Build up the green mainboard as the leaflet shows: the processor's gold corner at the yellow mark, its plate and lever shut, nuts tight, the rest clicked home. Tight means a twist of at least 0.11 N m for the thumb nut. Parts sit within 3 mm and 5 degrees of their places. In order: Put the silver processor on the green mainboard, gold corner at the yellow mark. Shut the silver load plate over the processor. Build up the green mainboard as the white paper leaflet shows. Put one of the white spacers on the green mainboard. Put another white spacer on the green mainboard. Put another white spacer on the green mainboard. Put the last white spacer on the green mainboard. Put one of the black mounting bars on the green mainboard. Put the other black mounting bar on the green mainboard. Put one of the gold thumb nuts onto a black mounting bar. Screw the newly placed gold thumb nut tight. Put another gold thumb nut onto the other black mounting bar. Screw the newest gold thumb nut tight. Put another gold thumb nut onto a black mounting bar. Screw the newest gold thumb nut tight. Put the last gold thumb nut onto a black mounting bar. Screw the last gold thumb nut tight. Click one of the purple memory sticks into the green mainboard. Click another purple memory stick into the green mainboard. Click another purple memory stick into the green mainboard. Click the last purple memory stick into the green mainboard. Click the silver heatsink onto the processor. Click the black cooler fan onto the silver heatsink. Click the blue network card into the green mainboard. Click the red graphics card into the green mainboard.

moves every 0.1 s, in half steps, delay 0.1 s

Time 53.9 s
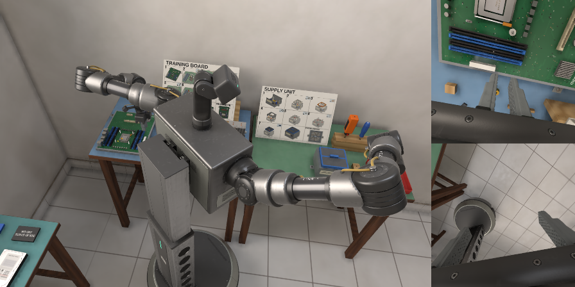C547 R644737401500600500562500421110e605651354 L419805556500600500512500599019e373707529

hold
hold
R500494500 L501494498
R500482500e501486498 L501482498e500482500
R500466500e502470496 L500466500e500466500
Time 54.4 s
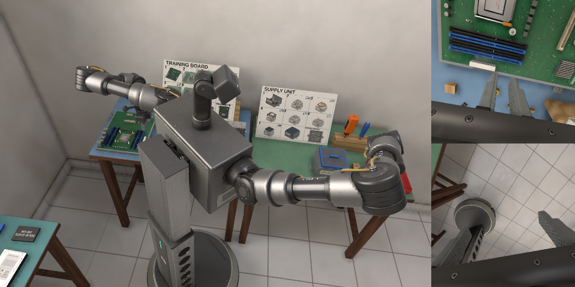C547 R643736401500600500562500421110e605651354 L419805556500600500512500599019e373707529

R500456500e500458500 L500456500e498456499
R500452500e497456501 L500452500e499454497
R500456500e499458502 L498456499e499458497
R500468500e503464499 L500468500e500464500
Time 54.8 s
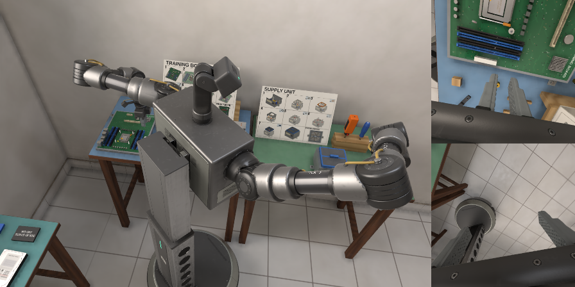C547 R644727401500600500562500421110e605643353 L419796556500600500512500599019e373698528

R500486500e505480498 L500486500e501480503
hold
hold
hold
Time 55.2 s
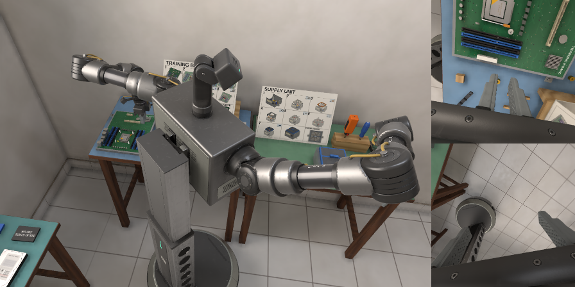C547 R644723401500600500562500421110e605638353 L419792556500600500512500599019e373693529

hold
B500500501
B500500510
B500500527
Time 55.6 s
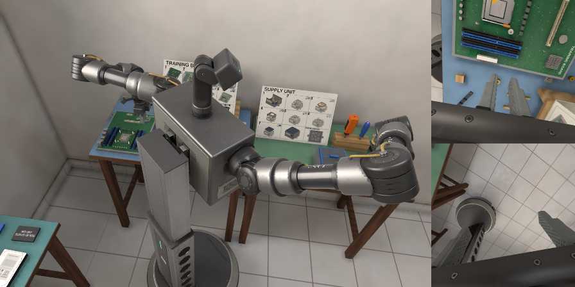C547 R644723401500600500562500421110e605638353 L418792556500600500512500599019e373693529

R501500503 B499500543
L497500501 B499500550
B499500547
B500500535
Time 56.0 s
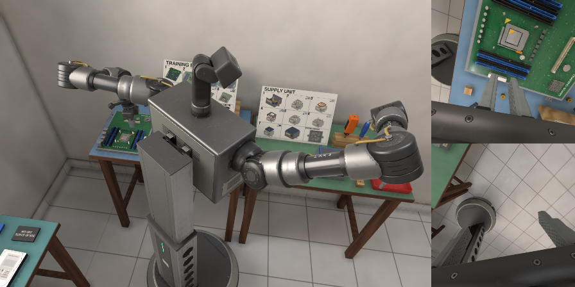C547 R647723421500600500571500430110e614638367 L403792546500600500499500600019e363693515

B500500515
R502502496 L504498500
hold
hold
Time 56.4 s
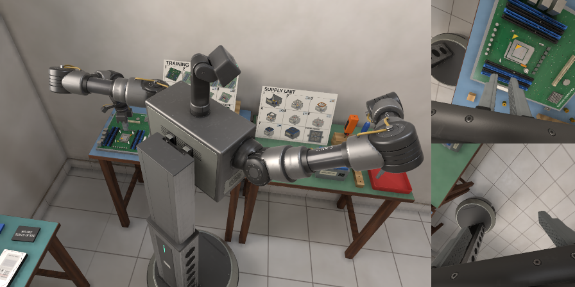C547 R647723428500600500574500433110e618638375 L399792542500600500495500600019e359693507

R498498499
hold
hold
L500500500
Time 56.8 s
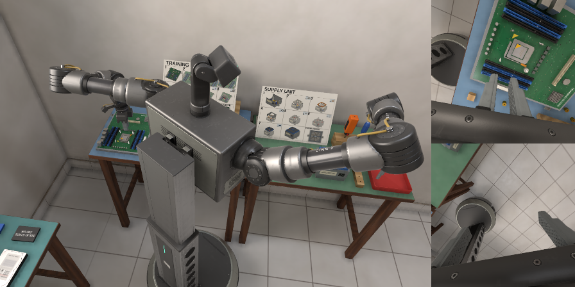C547 R647723428500600500574500433110e617638374 L399792542500600500495500600019e359693507

hold
hold
L514502508500504500503
L532506517500510500500
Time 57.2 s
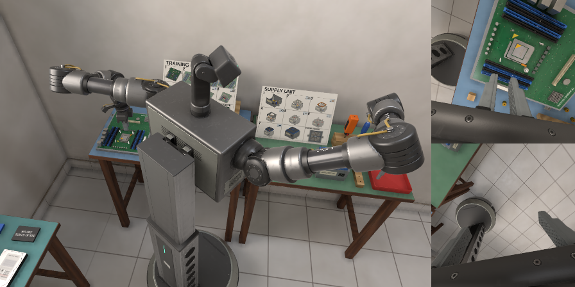C547 R647723428500600500574500433110e617638374 L399792542500600500495500600019e359693507

L559510534500520500500
L585514548500528500500e537522617
L604516556500532500500e556524641
L613516556502534501500e573520648
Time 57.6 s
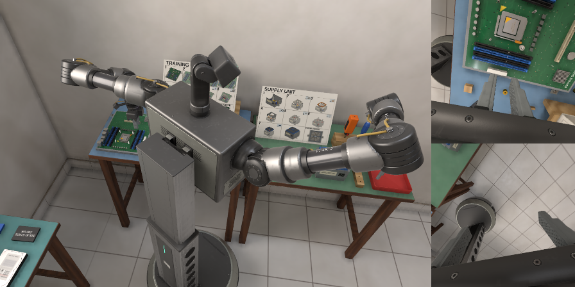C547 R647723428500600500574500433110e617638374 L414794550500600500512500599022e363696525

L619512550503536499500e590516641
L620506544503538499500
L622500531503538499500
L625492521502536501500
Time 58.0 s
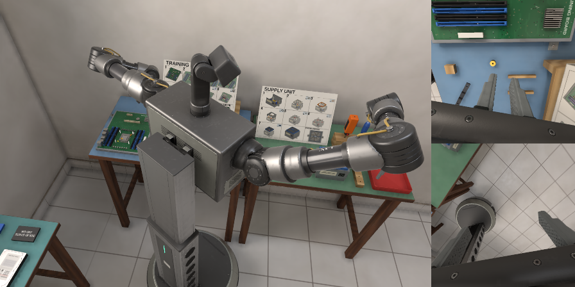C547 R647723428500600500574500433110e617638374 L440797561500600502539498592022e382700556

L626486511502536501500
L628484503504538500500e641496584
L627482491504538500500
L623480477504538502500e659482558
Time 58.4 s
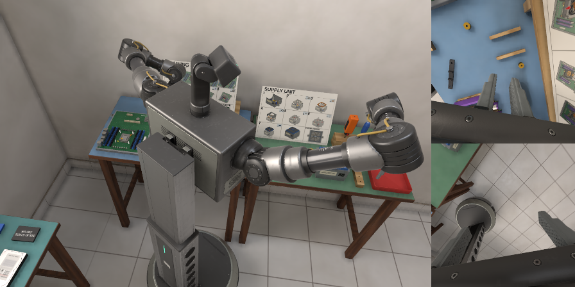C547 R647723428500600500574500433110e617638374 L467794563500600504563497577022e411701577

L618486461504538502500e670480543
L617494451504538500500e677478525
L611498441504540502500e682478504
L609496436504540502500e679484487
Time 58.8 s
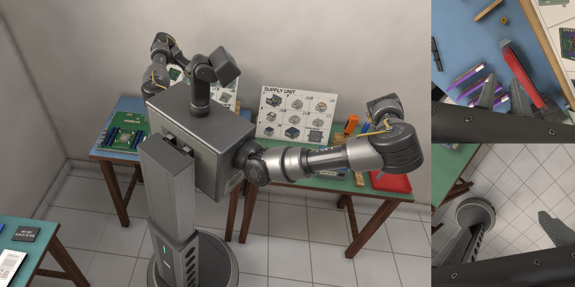C547 R647723428500600500574500433110e617639374 L493791554501600507583496556022e448697587

L608498431502540501500e665494471
L607498428501540503500e659484453
L606496430504540502500e650476440
L606498430504540502500e633482433
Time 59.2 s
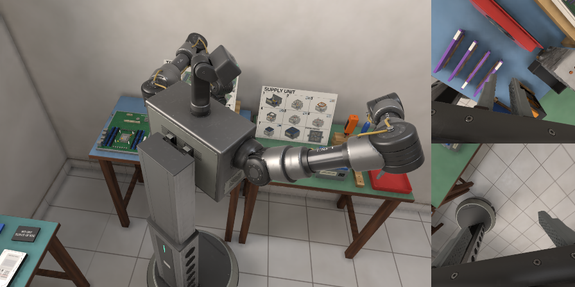C547 R647723428500600500574500433110e617638374 L517791539501600509596497528022e486694581

L601498429501538503500e613496429
L598498432501536503500e596500431
L585506443501532503500e576506439
L567510454502526501500e557510449
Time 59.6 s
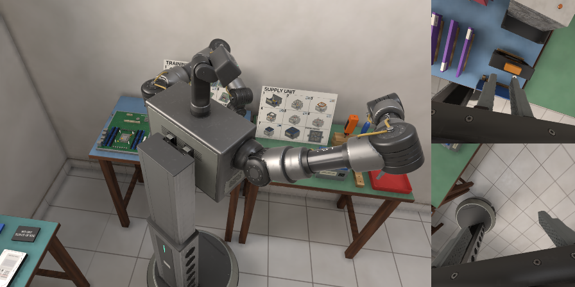C547 R647723428500600500574500433110e617638374 L539791524501599510600499500022e512692565

L547512468500518500500e537512465
L527514483500512500500e524508477
Re503498499 L513516493e511510488
L504516497
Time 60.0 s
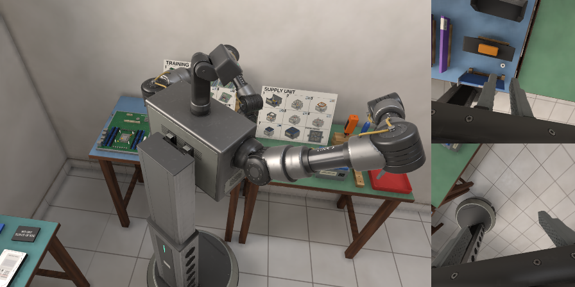C547 R647723428500600500574500433110e618638374 L549794518501599510599500487022e522694556

L500510500
L499504502
hold
hold
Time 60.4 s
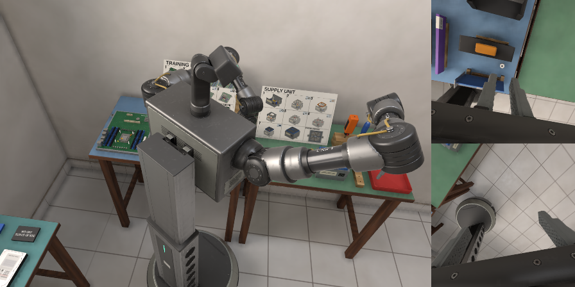C547 R647723428500600500574500433110e617638374 L549796518501599510599500487022e522696556

hold
L501522498
L500546496
L499556497
L500552500
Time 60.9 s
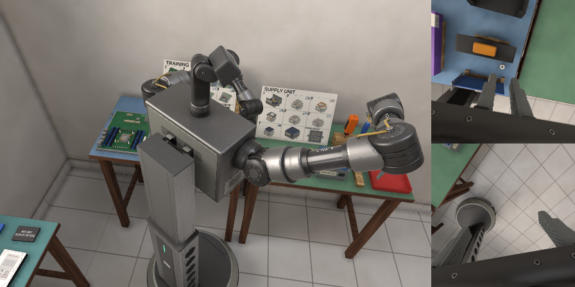C547 R647723428500600500574500433110e617638374 L549801518501599510599500487022e523700555

L500552500
L498550499
L498542499
L500536500
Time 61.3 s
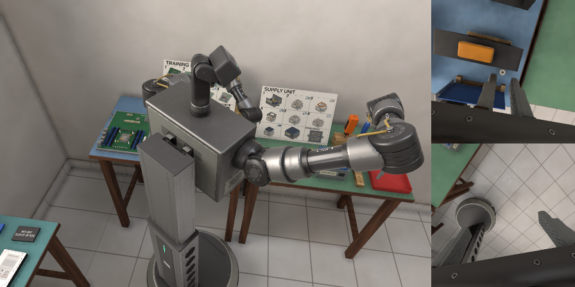C547 R647723428500600500574500433110e617638374 L549813518501599510599500487022e523710554

L500532500
L500530500
L500522500
L498516499
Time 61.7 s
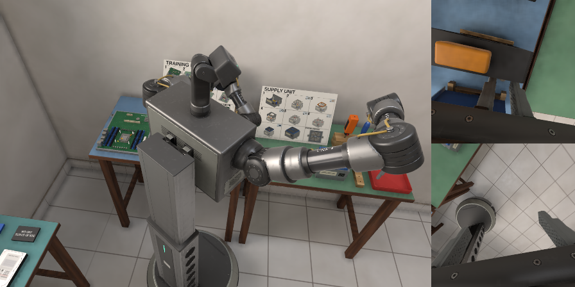C547 R647723428500600500574500433110e617638374 L549820518501599510599500487022e522716553

L500510500
hold
hold
L500500500500500500486
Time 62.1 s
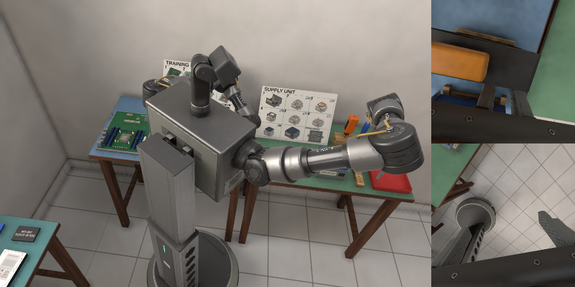C547 R647723428500600500574500433110e617638374 L549823518501599510599500487022e522718553

hold
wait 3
L498500499500500500497
hold
hold
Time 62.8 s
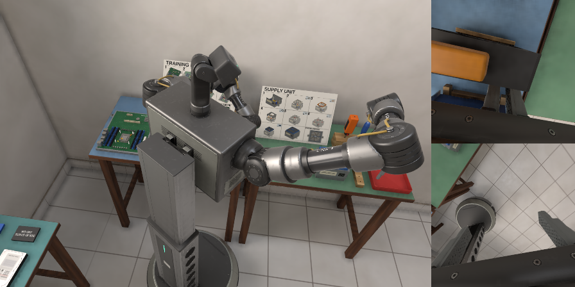C547 R647723428500600500574500433110e617638374 L549823518501599511599500487011e522718553

hold
L500484500e504482502
L497466501e503468506
L486456504500496500500e496462516
L465458506498490499500
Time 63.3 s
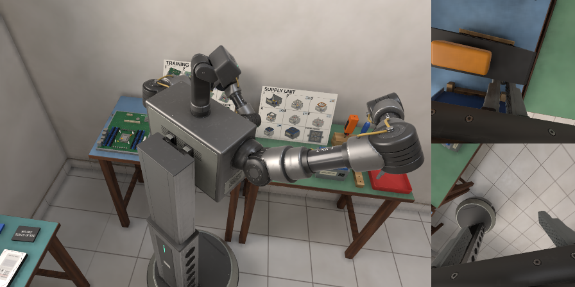C547 R647723428500600500574500433110e617638374 L549819518501599511599500487011e523714553

L430462512498478499500
L398470513498468499500
L378476516498462499500
L373484521498462499500e443496547
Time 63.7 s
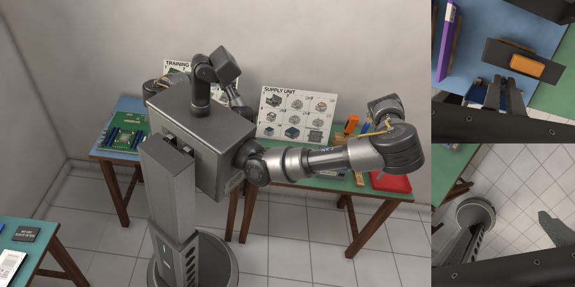C547 R647723428499600500574501433110e617638374 L534811520501600510600499503011e516710561

L376494536497460501500
L384500556497460501500
L387504567497462501500
L390504570499462502500e345510565
